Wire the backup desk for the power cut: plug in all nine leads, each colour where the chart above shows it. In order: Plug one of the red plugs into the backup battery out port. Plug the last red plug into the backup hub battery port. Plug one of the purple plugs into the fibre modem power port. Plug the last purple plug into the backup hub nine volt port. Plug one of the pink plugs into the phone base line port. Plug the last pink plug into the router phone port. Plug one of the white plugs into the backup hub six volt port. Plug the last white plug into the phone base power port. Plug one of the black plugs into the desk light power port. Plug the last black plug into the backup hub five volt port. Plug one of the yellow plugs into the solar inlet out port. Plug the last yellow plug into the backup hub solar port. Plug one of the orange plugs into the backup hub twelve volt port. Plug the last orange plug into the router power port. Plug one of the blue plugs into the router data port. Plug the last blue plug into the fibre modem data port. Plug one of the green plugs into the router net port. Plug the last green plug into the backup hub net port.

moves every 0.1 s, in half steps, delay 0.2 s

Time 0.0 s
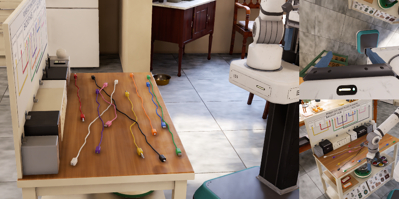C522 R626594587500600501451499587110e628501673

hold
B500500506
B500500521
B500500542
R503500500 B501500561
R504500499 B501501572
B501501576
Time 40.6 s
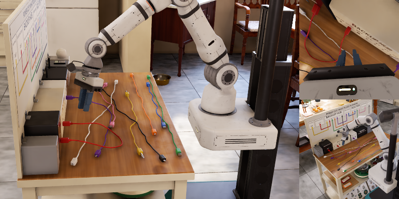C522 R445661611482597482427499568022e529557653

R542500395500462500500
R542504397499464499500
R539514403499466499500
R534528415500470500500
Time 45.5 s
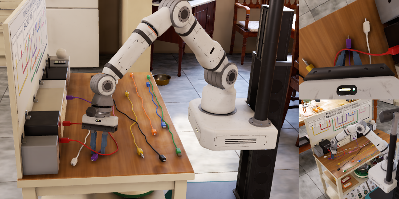C522 R463680565495597475402500519022e525571629

R501466504
R500470503
R500470503
R501476504
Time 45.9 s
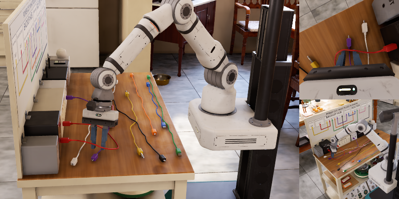C522 R463674566495597475402500519022e527568631

hold
R500498500
hold
hold
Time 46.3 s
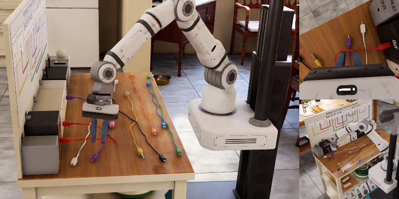C522 R463670566495597475402500519022e528566632

R495510480500504500500
R492522461500508500500
R491538460500508500500
R493542471
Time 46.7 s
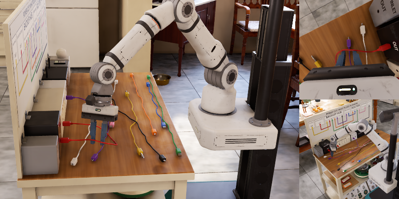C522 R462671564494597475402500521022e527567631

R495536483
R498524491
R501512499
hold
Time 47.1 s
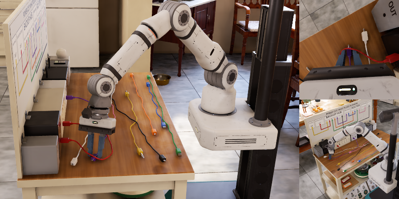C522 R461679558494597475403500524022e524573626

hold
hold
R500502500500500500490
R500502500500500500490
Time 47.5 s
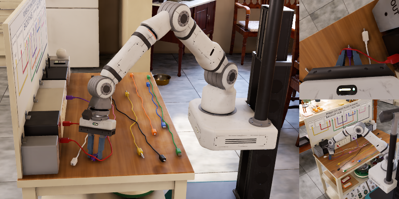C522 R461680558494597475403500524022e524574625

R500502500500500500490
R500502500501500499493
R500502500501500499493
R500502500500500500493
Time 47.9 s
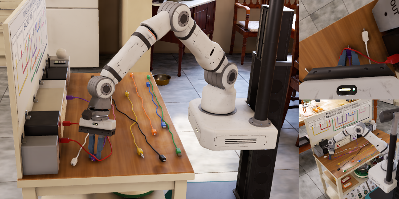C522 R461680558493596474403500524015e524574625

hold
hold
R498494507500504500500
R495484515500508500500
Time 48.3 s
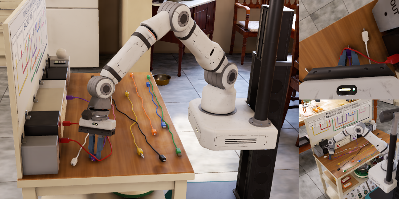C522 R461680558494596474403500524014e524574625

R488466532500518500500
R482452549500528500500
R475446562500534500500
R472448568500536500500
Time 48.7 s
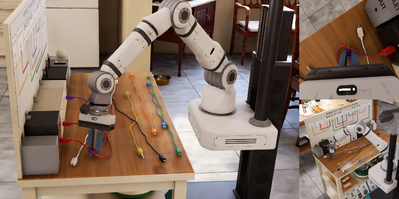C522 R459675563491596475406500533014e525571628

R472460574500538500500
R470472578500538500500
R470486583500538500500
R468494588500538500500
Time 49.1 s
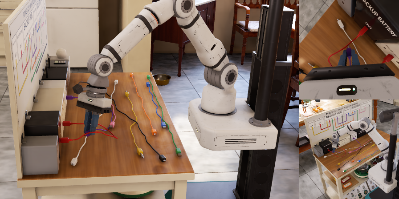C522 R454666578485596478418500557014e528564637

R468498588500538500500
R470498586503538500500
R470498586503540500500
R470498589500540500500
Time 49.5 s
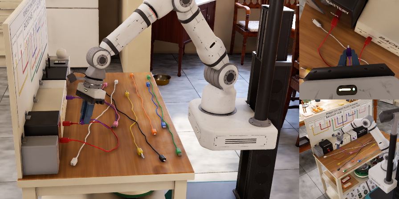C522 R447664596480596483437501578014e528560645

R470498589500538500500
R470500586500538500500
R470502581501536501500
R471508575501532501500
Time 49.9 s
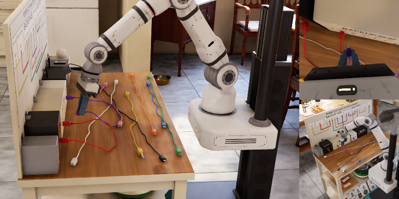C522 R441664614476596489462500592014e527558651

R474518555501526501500
R478528538500518500500
R485528522500510500500
R490520509500506500500
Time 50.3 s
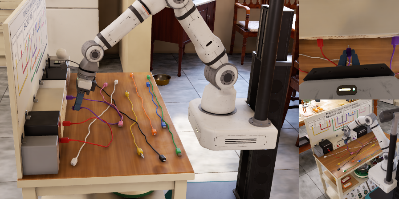C522 R435667628473596495483500598014e525559656

R496510501
hold
hold
hold
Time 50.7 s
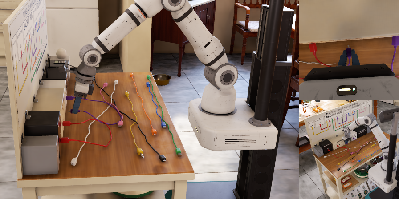C522 R433671630473596496487500599014e521561656

hold
R493498501
R486498499
R482500498
R480500496
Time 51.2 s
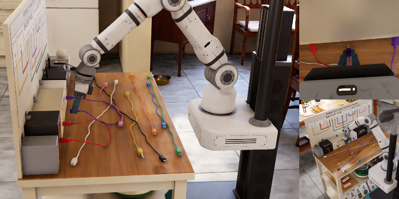C522 R432670630473596496486500599014e521561656

R479498497
R477500499
R476500497
R476500497500500503500
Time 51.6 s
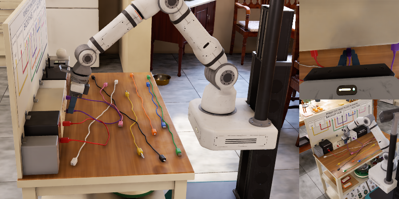C522 R429670630474597496487500599014e519563656

R479500497
R485500498
R490500498
R497500500
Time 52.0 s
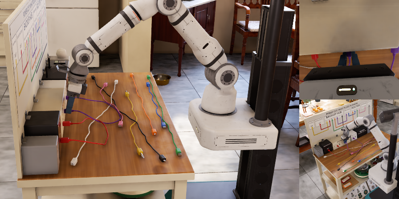C522 R427670630475597497487500599014e517565655

R500500500
R503500500500500503500
hold
hold
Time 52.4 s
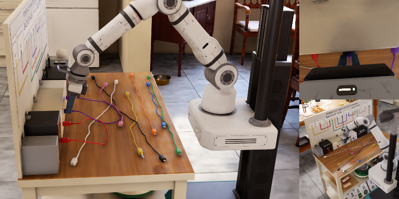C522 R427670630473596497487500599014e518564655

R504500502500500500510
R504500502500500500508
hold
hold
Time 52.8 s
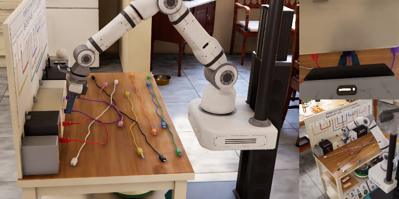C522 R427671630472596497487500599015e518564655

R501496499
R504484499
R507470502
R507470507500506500500
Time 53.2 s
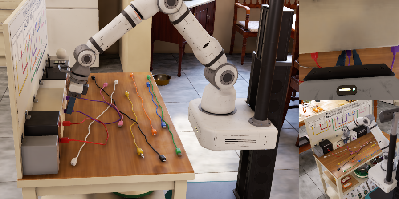C522 R428670630473596497487500599022e518564655

R506478513500512500500
R507480529499520499500
R509476546499528499500
R512480562500536500500
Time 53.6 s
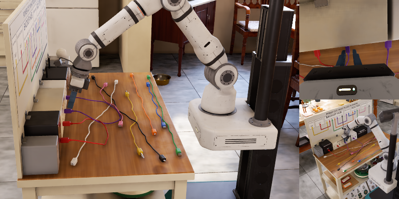C522 R429665632473596498493500600022e521561656

R516486566500538500500
R519494572501538499500
R517498573501540499500
R516500574500540500500
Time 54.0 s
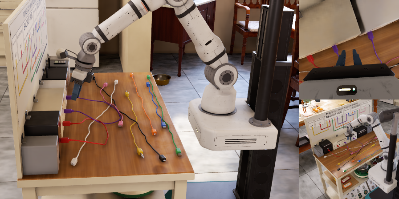C522 R432661644473596504518501598022e525558661

R516498574500538500500
R517498573500538500500
R517500573501540499500
R517500573500540500500
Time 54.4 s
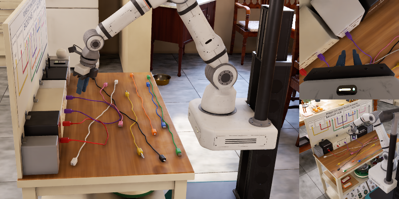C522 R435661660476596512545500589022e528556666

R517500573500538500500
R517500573500538500500
R517500573501540499500
R517500573501540499500
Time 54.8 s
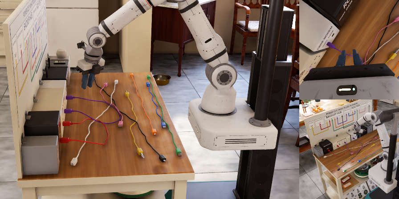C522 R439661676480596518569500572022e529554670

R517500573500538500500
R516500574500538500500
R517498573500540500500
R517500573500540500500
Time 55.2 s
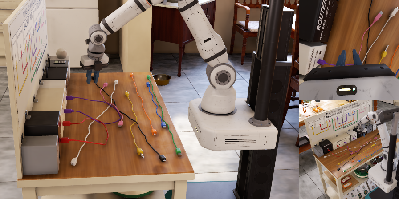C522 R443661691487596523587500550022e529554675

R517500573500538500500
R517500573500538500500
R517500573500538500500
R517506573500538500500
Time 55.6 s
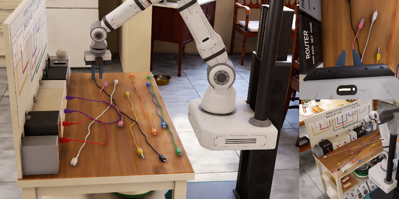C522 R447661707494597525597500523022e529555681

R516514572500538500500
R516528566501536499500
R515538562501532499500
R512536546500524500500
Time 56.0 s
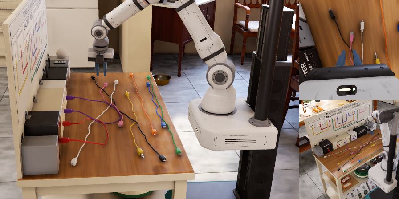C522 R450663722501597526600500495022e527556687

R507526529500516500500
R504512513
hold
hold
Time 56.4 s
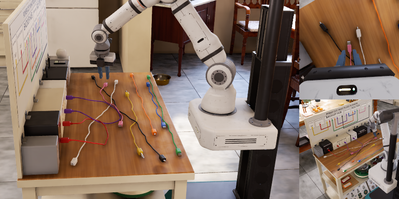C522 R452670730506597525598500479022e522560692

hold
R501514501
R503530503500498500500
R503540503500496500500
R501542504
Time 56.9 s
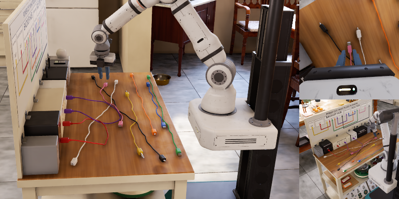C522 R452671731506597526598500479022e522561693

R501532504
R503520503
R501508501
hold
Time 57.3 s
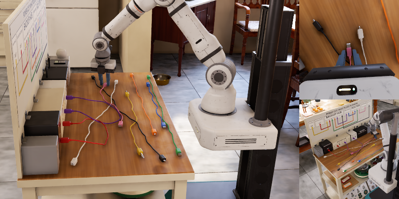C522 R453679732505597526598500481022e518563694

hold
R500500500500500500478
hold
hold
hold
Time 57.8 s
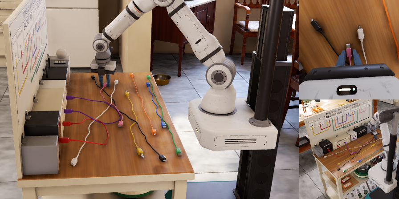C522 R453680732505597526598500481022e518564695

hold
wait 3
R500494500500498500500
R499486501500496500500
R494478503500490500500
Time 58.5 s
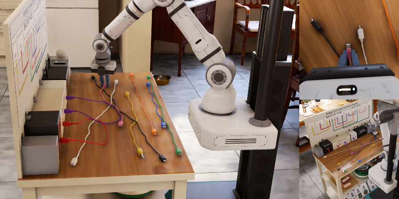C522 R453680732505596526598500481014e518564695

R490474504500482500500
R484476506500472500500
R481478509500466500500
R480478510501462501500
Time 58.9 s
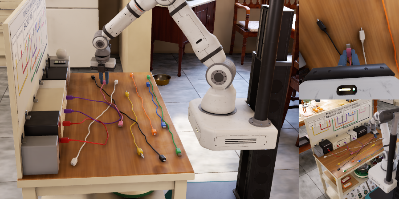C522 R452676732503597526599500489014e520562694

R480478510501462501500
R481480509500462500500
R481482509500462500500
R480482507500462500500
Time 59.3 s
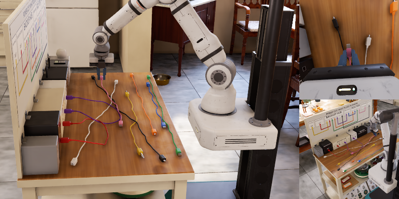C522 R448671734496596526599500515014e522561694

R478480509501462501500
R478480509501462501500
R480482510500464500500
R478488509500464500500
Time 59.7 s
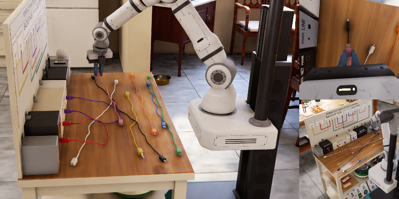C522 R443668736489596524591500542014e523560695

R477494510500462500500
R474496510501462501500
R472496511501462501500
R472498511500462500500
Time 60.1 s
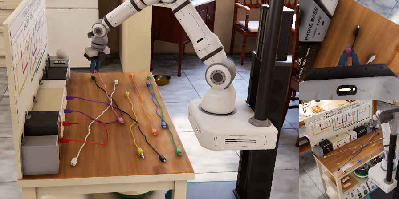C522 R439665738483596520576500565014e523561697

R475498511500462500500
R475498511500462500500
R474498510501462501500
R472498511501462501500
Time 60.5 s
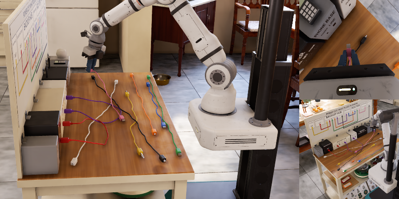C522 R433665740477596514555500584014e521563700

R472498511501462501500
R472498511500462500500
R474498510500462500500
R475504511500464500500
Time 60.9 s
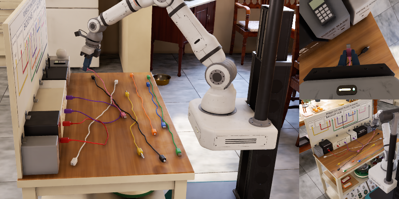C522 R427664742474596508530500596014e518566703

R475508511501464501500
R478520512500468500500
R480528510500472500500
R485530508500480500500
